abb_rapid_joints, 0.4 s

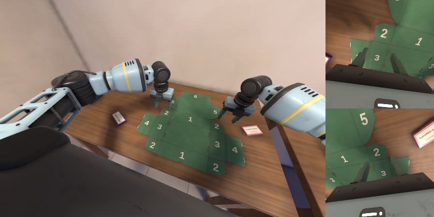R joints 103 27 -83 71 83 -86 44, 603 -168 91, 0 7 -100, 0 -100 -7, 60. L joints 102 32 -83 84 82 -88 51, 562 169 98, -1 -5 -100, 0 -100 5, 64. Torso joints 433. Base. Head 20 48. Camera 174 27 542, 63 23 -74, 34 -94 0
T_ROB_R: MoveAbsJ [102.7,26.8,-83.2,71.1,83.2,-85.6,43.6], vmax, fine, tool0;
T_ROB_R: g_MoveTo 60.2;
T_ROB_L: MoveAbsJ [102.2,31.7,-82.8,83.8,82.3,-87.9,51.4], vmax, fine, tool0;
T_ROB_L: g_MoveTo 64.5;
Set_torso [432.8];
Set_base [0.0,0.0,0.0];
Set_head [20.0,47.9];

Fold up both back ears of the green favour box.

T_ROB_R: MoveAbsJ [97.3,24.9,-83.9,67.0,80.2,-80.5,41.4], vmax, fine, tool0;
T_ROB_L: MoveAbsJ [97.2,26.3,-83.8,70.6,78.7,-82.1,44.3], vmax, fine, tool0;
T_ROB_L: g_MoveTo 60.5;
Set_base [-0.1,0.2,0.0];
